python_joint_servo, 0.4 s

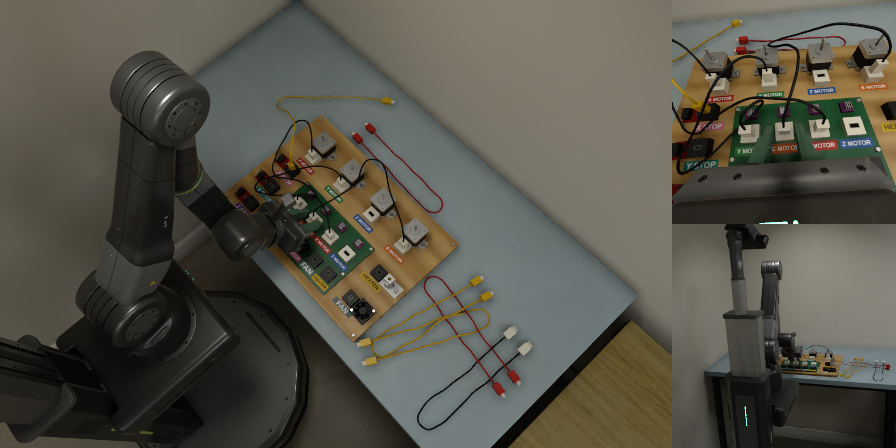R joints -6 44 132 8 -38 -2, 447 -42 48, 67 -1 -74, 0 -100 1, 30. Torso joints 431. Base. Camera 230 -498 1237, 20 32 -93, 74 -67 -7
arm.servo_j([-0.107, 0.761, 2.300, 0.139, -0.660, -0.037])
arm.gripper.move(0.030)
torso.move(0.431)
base.move(0.000, 0.000, 0.000)

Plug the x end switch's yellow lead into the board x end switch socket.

arm.servo_j([-0.074, 0.589, 2.303, -0.022, -0.473, -0.136])
